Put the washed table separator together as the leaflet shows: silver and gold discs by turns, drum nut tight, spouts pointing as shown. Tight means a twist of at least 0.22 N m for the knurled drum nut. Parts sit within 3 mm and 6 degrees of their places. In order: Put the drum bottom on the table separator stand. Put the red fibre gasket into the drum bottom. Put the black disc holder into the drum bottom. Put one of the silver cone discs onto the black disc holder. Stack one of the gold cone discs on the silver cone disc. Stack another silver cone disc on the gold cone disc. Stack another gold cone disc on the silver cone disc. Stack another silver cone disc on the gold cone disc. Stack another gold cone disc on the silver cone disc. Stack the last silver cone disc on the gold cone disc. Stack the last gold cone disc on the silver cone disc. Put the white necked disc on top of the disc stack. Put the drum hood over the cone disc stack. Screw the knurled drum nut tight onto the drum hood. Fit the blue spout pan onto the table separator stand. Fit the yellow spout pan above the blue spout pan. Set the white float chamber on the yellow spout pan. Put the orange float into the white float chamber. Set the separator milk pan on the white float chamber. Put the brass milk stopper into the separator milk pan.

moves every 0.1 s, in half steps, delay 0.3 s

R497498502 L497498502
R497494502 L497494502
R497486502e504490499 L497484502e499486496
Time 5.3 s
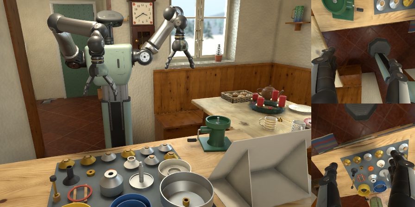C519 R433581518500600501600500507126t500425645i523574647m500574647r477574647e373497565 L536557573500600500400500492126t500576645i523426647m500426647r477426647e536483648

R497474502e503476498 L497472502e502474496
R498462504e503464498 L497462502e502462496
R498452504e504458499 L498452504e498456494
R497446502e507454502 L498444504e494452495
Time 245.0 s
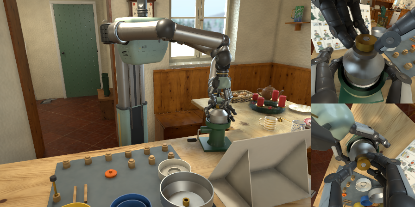C519 R583601525499600497583499444033t500475645i523517645m500526647r477516645e513507529 L583616525488534407401500513084t500553645i523422645m500451647r477422645e609548652

R496496498502396503500t500494499i500510501r500511501
R496496498502396503500t500494499i500508501m500502500r500509501e505494509
R496498501501396504500t500497500i500505501m500499500e505508506
R496498501502396503500t500499500e505508506
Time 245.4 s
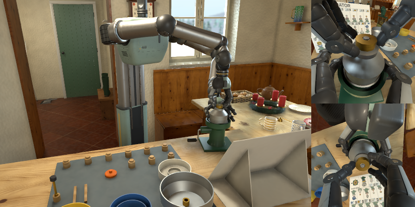C519 R583601525499600497599502517040t500472645i523521645m500530647r477520645e513502530 L583616525488534407401500512084t500553645i523422645m500451647r477422645e609548652

R496498501502398503500t500501500e505508506
R496498501501396502500i500501500e504506505
R496500501501398502500r500501500e504506505
R496498501501396504500e505506506
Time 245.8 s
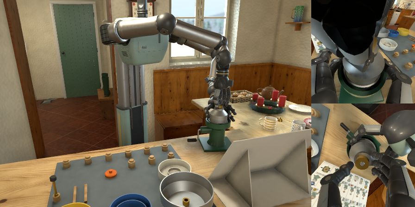C519 R583601525498600498557503582046t500467645i523529646m500531647r477529646e513500531 L583616525488534407401500513084t500553645i523422645m500451647r477422645e609548652

R496498501501396504500e506508508
R496498501501396504500e504504505
R496498501502396503500e504504505
R495498504502398503500e505508506
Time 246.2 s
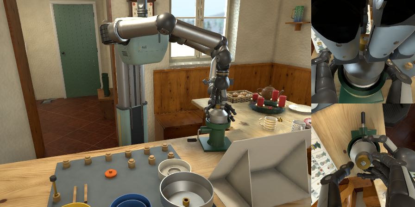C519 R583601525498600498483502599045t500468645i523530646m500531647r477529646e513501531 L583616525488534407401500513084t500553645i523422645m500451647r477422645e609548652

R496498501500398503500e504506505
R496498501500398503500e504506505
R496498501502398503500e505506506
R496498501502396503500e505508506
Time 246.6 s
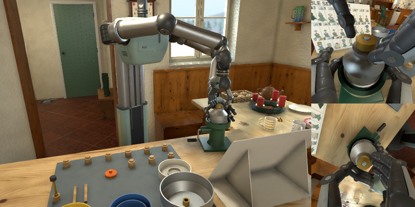C519 R583601525498600498418500558045t500468645i523530646m500531647r477530646e514501531 L583616525488534407401500513084t500553645i523422645m500451647r477422645e609548652

R496498501501396504500
R496498501501396504500e506500511
R495498504502398503500e502506503
R496498501502398503500e500510497
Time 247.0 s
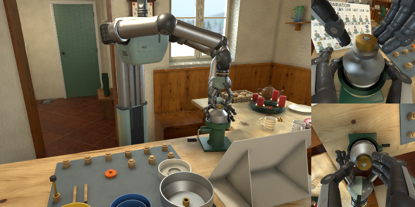C519 R583601525498600497401498484045t500468645i523530646m500531647r477530646e514501531 L583616525488534407401500513084t500553645i523422645m500451647r477422645e609548652

R496498501501396502500
R496498501502396503500
R496496501501404504500
R497498502501442502500
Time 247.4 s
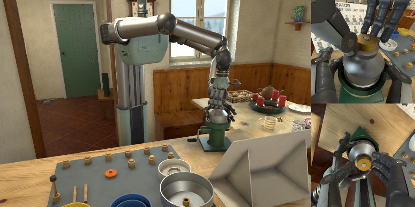C519 R583601525498600497441496419045t500468645i523530646m500531647r477530646e514501531 L583616525488534407401500513084t500553645i523422645m500451647r477422645e609548652

R496498501500480500500
hold
hold
R497498502499508498500t500502500i500499500m500497499r500499500
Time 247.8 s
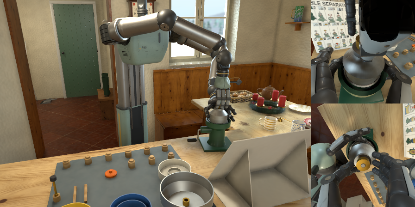C519 R583601525498600497500497400045t500468645i523530646m500531647r477530646e514496533 L583616525488534407401500513084t500553645i523422645m500451647r477422645e609548652

R497498502499522498500t500505500i500495500m500494499r500496500
R496498501500554497500t500508500i500492500r500492501
R496498501499586496500t500505500i500495500m500495500r500491500
R494498502498600497500t500505500i500495500m500496500r500496500
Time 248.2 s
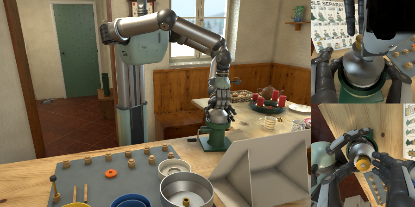C519 R583601525498600496501496400044t500468645i523530646m500530647r477530646e514496533 L583616525488534407401500513084t500553645i523422645m500451647r477422645e609548652

R494500502498600497500t500505500i500496500m500501500r500496500
R495500504498604497500t500504499i500499500m500498500r500499500
R494498502498604497500t500511496i500496498m500493498r500495498
R494498502498604497500t500517493i500492497m500488497r500491497
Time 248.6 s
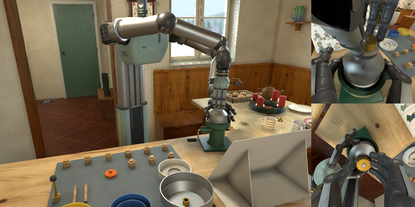C519 R583601525498600496448496414033t500474645i523523646m500525647r477522646e514500531 L583616525488534407401500513084t500553645i523422645m500451647r477422645e609548652

R494498502496602495500t500517493m500487496e503516500
R494498502496602495500t500516494i500493498m500485496r500493498e504506505
R493498501498602497500e506502505
R494498502499602496500t500514495i500497500m500484496r500498500e505502509
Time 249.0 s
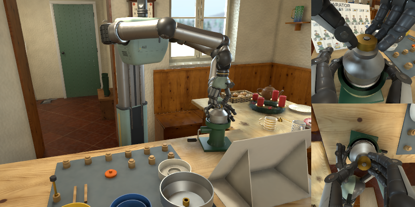C519 R584601525497600496403497476030t500479644i523518645m500526647r477517645e514506531 L583616525488534407401500513084t500553645i523422645m500451647r477422645e609548652

R495498504496602495500t500513495i500499500
R495498504496602495500t500512496m500485496r500500501e505506506
R495498504499602496500t500511497i500500501m500486497e504500505
R495498504499602496500i500501500m500487497r500501500e504498505
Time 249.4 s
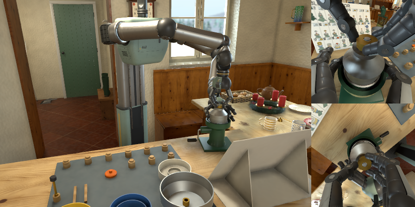C519 R583601525497600496414499550029t500479644i523513644m500526647r477512644e514506531 L583616525488534407401501513084t500553645i523422645m500451647r477422645e609548652

R495498504496602495500t500510497m500488497e503500508
R498498504496602495500t500509497i500501500m500490498r500502500e505504506
R498498504498602494500t500508498i500502501e505506506
R497500502499602496500r500502501e504504505 Le499500496
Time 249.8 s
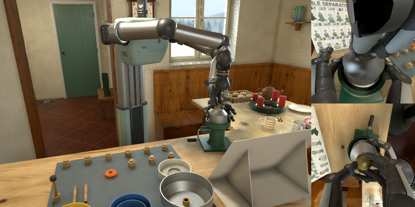C519 R583601525497600497474502597030t500479644i523514645m500526647r477512645e514506531 L583616525488534407401501513084t500553645i523422645m500451647r477422645e609548652

R497500502498604497500e506504508
R497498502496604495500t500508497m500491498e501510504
R500498503496602495500i500501500e504506505
R498500501498604494500t500507498m500492498e501502504
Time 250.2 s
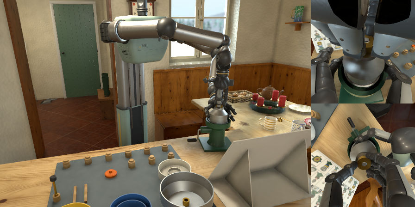C519 R583601525497600497549504587030t500478645i523515645m500526647r477514645e514506531 L583616525488534407401500513084t500552645i523422645m500451647r477422645e609547652

R498498501498602494500e501500504
R498498501499602496500t500509497
R498500501499602496500e502510503
R497500500496602495500t500510497e502506503
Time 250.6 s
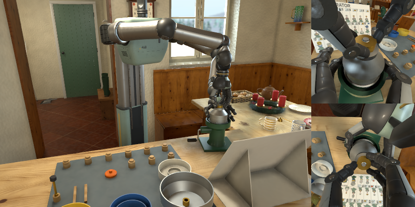C519 R583601525497600497596503527030t500477645i523516645m500525647r477515645e514506530 L583616525488534407401500513084t500552645i523422645m500451647r477422645e610548652

R498498501496594495500i500499500e502502503
R498498501498560497500t500510497m500492498r500499500
R497498500499522498500
hold
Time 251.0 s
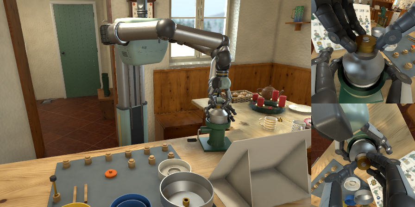C519 R583601525498600497588501453030t500477645i523516645m500525647r477515645e513507530 L583616525488534407401500513084t500552645i523422645m500451647r477422645e610548652

R499498498t500509497
Ri500501500r500501500
R496498501500500500500
hold
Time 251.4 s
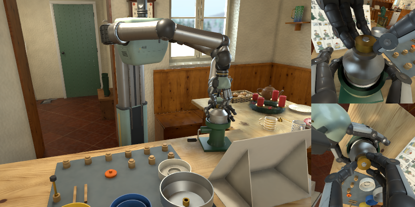C519 R583601525498600497572499431030t500478645i523516645m500525647r477514645e513507530 L583616525488534407401500513084t500552645i523422645m500451647r477422645e610548652

hold
hold
R500498500500492500500t500507498m500493498
R502498499500478500500t500503499m500497499
R500498500502444499500t500499500m500501500
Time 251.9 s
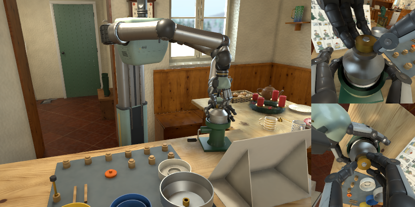C519 R583601525497600497572500431030t500478644i523516645m500525647r477515645e513507530 L583616525488534407401500513084t500552645i523422645m500451647r477422645e610548652

R500498500503412500500i500501500r500501500
R498498497502398503500m500501500
R499498498501396504500t500500499i500502500m500502500r500502500e508476517
R498498497501394502500t500499500i500503500m500503500r500503500e504480512
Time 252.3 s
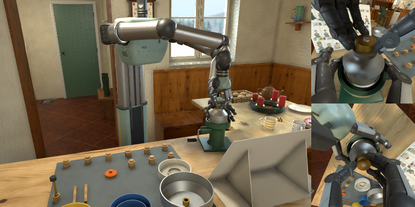C519 R583601525498600497584500446032t500476645i523516645m500526647r477515645e514506530 L583616525488534407401500513084t500552645i523422645m500451647r477422645e609548652

R498496497502392503500t500496500i500508501m500506500r500508501e505496509
R498496497502394503500t500494500i500510501m500506500r500512501e504506505
R498498501502394503500t500494500i500509501m500503500r500511501
R496498501502396503500t500496500e505508506
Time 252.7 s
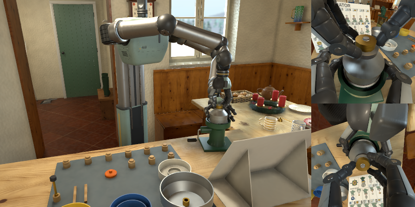C519 R583602525498600497598503520037t500473645i523518645m500528647r477517645e514501532 L583616525488534407401500512084t500552645i523422645m500451647r477422645e609548652

R496498501502396503500t500499500i500503500m500498500
R494500499502396503500t500501500i500502500e504508505
R496498501501396504500m500498500r500501500e505510506
R496498501501398504500e505508506
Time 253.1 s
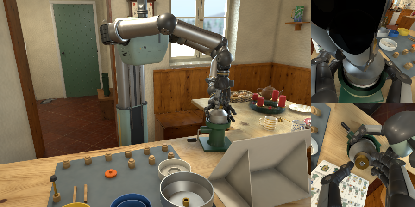C519 R584601525497600497555504584047t500467645i523528646m500532647r477528646e514501532 L583616525488534407401500513084t500553645i523422645m500451647r477422645e609548652

R496496501502398503500e504506505
R496498501502396503500
R496498501502396503500e504506505
R496498501502394503500
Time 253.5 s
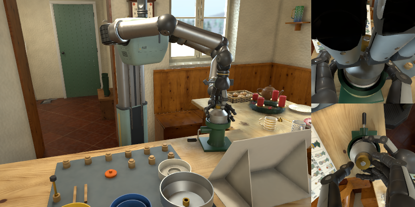C519 R584601525497600497480503598045t500468645i523530646m500531647r477530646e514502532 L583616525488534407401500513084t500553645i523422645m500451647r477422645e610548652

R496500501502396503500e504506505
R496498501502398503500e504510505
R494498502502398503500e502508503
R496498501501396504500e504504505
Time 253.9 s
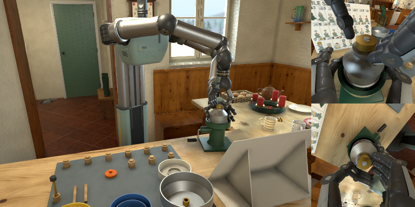C519 R584601525497600497416499555045t500468645i523530646m500530647r477530646e514501532 L583616525488534407401500513084t500553645i523422645m500451647r477422645e609548652

R496496501502396503500e504504505
R497498502502398503500e504506505
R496498501502396503500e502504503
R494498502502396503500e502504503
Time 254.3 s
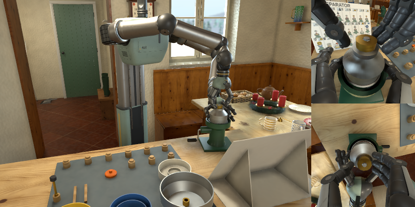C519 R584601525497600496402497480045t500468645i523530646m500530647r477530646e514501532 L583616525488534407401500513084t500553645i523422645m500451647r477422645e610548652

R496498501502396503500
R496500501502396503500
R496498501501404502500
R496496501501440502500
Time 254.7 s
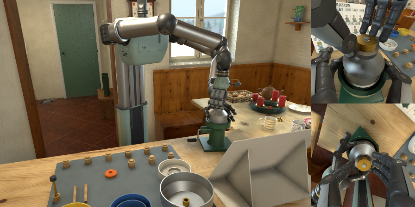C519 R584601525498600497444496417045t500468645i523530646m500530647r477530646e514501532 L583616525488534407401500513084t500553645i523422645m500451647r477422645e609548652

R496496501500478500500
hold
hold
R496498501500510500500t500502500i500499500m500498500r500499500
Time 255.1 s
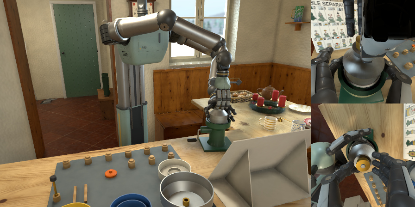C519 R583601525498600497505497400045t500468645i523530646m500530647r477530646e514496533 L583616525488534407401500513084t500552645i523422645m500451647r477422645e609548652

R496498501500522500500t500505500i500495500m500495500r500495500
R495498504499554498500t500509500i500492500m500491500r500492500
R495498504499586496500t500505500i500496500m500495500r500495500
R496500501499600496500t500505500i500496500m500499500r500495500
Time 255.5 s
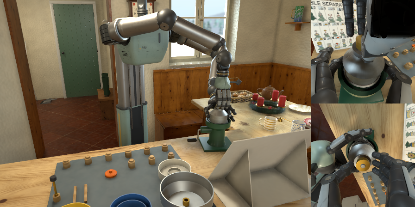C519 R583601525498600497505497400044t500468645i523530646m500530647r477530646e514496533 L583616525488534407401500513084t500552645i523422645m500451647r477422645e609548652

R493500501498602497500t500505500i500496500r500496500
R494498502498602497500t500502500i500499500m500498499r500499500
R494498502498602497500t500507497i500498499m500493498r500498499
R494498502498604497500t500514494i500495498m500489497r500494498
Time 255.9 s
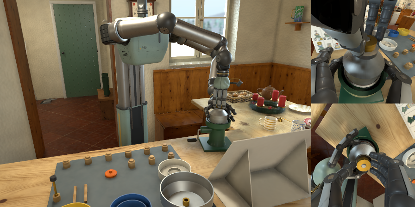C519 R584601525498600497450497413033t500475645i523524646m500526647r477523646e514500531 L583616525488534407401500513084t500552645i523422645m500451647r477422645e609548652

R494498502498604497500t500518493i500493498m500487497r500492498e505518504
R494498502498602497500m500486497r500494498e505508504
R494498502496602495500i500495499m500485496r500495499e503502500
R492498503498604494500m500484496e502502503
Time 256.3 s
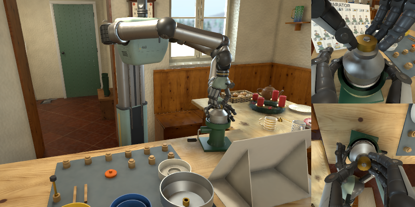C519 R584601525498600497404497473031t500478644i523520645m500526647r477519646e514506530 L583616525488534407401500513084t500553645i523422645m500451647r477422645e609548652

R495498504499602496500t500514495i500499500m500485497r500498500e504504505 Le499500498
R495498504499602496500t500513496m500486497r500499500e503504508
R495498504496604495500t500509497i500503501m500489498r500501500e502504506
R497500502496604495500t500510497m500487497e503502508
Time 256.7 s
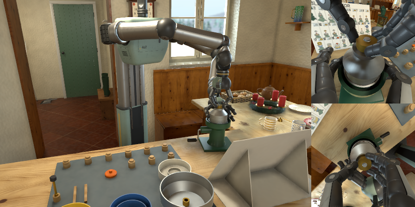C519 R583601525498600497413500549030t500479644i523514644m500526647r477514645e514506530 L583616525488534407401501513084t500553645i523422645m500451647r477422645e609547652

R497498502498602494500m500489498e501506504
R498500501498604494500t500509497m500490498e504506505 Le500500497
R498500501496602495500m500489497e505502509
R498498504496604495500m500490498e503502510
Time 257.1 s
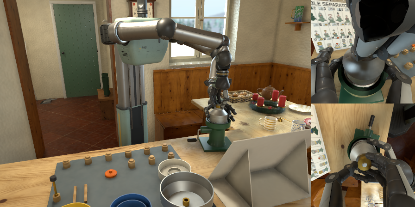C519 R583601525498600497463502593030t500479644i523515644m500526647r477515645e514506530 L583616525488534407401501513084t500552645i523422645m500451647r477422645e609548652

R500500503496602495500t500509497e505508509
R500500500498602494500m500489498e506506508
R500500500498604494500t500510497m500490498e506502508 Le499500496
R500500500496606495500e506502511
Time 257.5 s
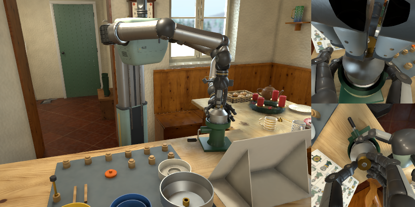C519 R583601525498600497548504588030t500478645i523516645m500526647r477515645e513506530 L583616525488534407401500513084t500552645i523422645m500451647r477422645e610548652

R498498501498604497500e505508506
R500498500498602497500e507506509 Lt500477498m500538495
R499498498496602495500e505500509
R498500501496602495500
